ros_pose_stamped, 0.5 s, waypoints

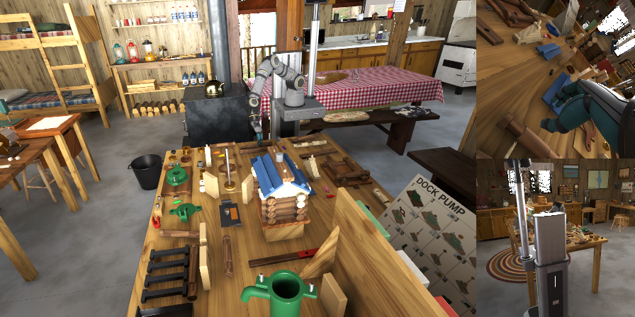R 470 -331 887, 0 0 -100, 100 3 0, 35, tips 12 16 105, 18 63 106, 3 64 105. Base. Camera 1795 -574 1545, -87 8 -49, 12 99 -6
pose: {position: {x: 0.4704, y: -0.3311, z: 0.8865}, orientation: {x: -0.698, y: -0.716, z: -0.002, w: 0.000}}
gripper: {position: 0.0353}
thumb: {thumb_x: 0.0124, thumb_y: 0.0157, thumb_z: 0.1047}
index: {index_x: 0.0176, index_y: 0.0635, index_z: 0.1058}
middle: {middle_x: 0.0034, middle_y: 0.0637, middle_z: 0.1052}
base: {forward: 0.0000, left: 0.0000, turn_left: 0.000}

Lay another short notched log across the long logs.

pose: {position: {x: 0.4419, y: -0.3595, z: 0.8811}, orientation: {x: -0.694, y: -0.720, z: -0.002, w: 0.001}}
gripper: {position: 0.0357}
thumb: {thumb_x: 0.0124, thumb_y: 0.0154, thumb_z: 0.1047}
index: {index_x: 0.0175, index_y: 0.0637, index_z: 0.1057}
middle: {middle_x: 0.0034, middle_y: 0.0640, middle_z: 0.1052}
base: {forward: 0.0000, left: -0.0001, turn_left: 0.000}
